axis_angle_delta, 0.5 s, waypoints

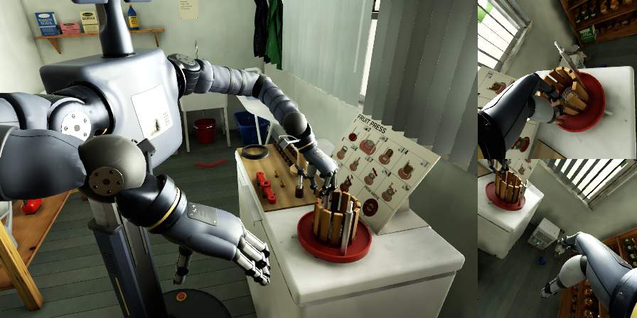R 430 -311 326, 0 0 -100, 87 50 0, 96, tips 15 -12 123, 21 106 124, 4 106 125, -13 107 122, -28 104 102. L 526 186 159, 0 -4 -100, -95 32 -1, 5, tips 14 -35 125, 23 -54 126, 6 -56 125, -10 -43 56, -22 -42 51. Base. Camera 579 -576 667, -33 82 -46, 93 35 -5

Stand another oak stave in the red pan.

right position: 0.0 0.0 0.0
left position: 0.0 0.0 -1.3; gripper: 0.0; thumb: 0.4 -1.7 -0.6; index: -0.3 1.2 -0.5; middle: 0.0 0.5 -0.2; ring: 0.0 0.0 0.0; little: 0.0 0.0 0.0
base: 0.0 0.0 0.0
